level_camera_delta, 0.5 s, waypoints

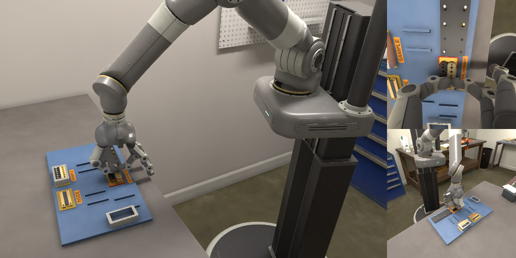R -205 651 848, -3 100 -1, 91 3 41, 0, tips 0 -13 158, 30 94 176, 0 8 161, -30 95 176. Base. Camera 1566, 2 51 86, 100 -4 0

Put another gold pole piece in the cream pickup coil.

R496483515500500500508t500496500i500528483m500506500r500524486 B500500500
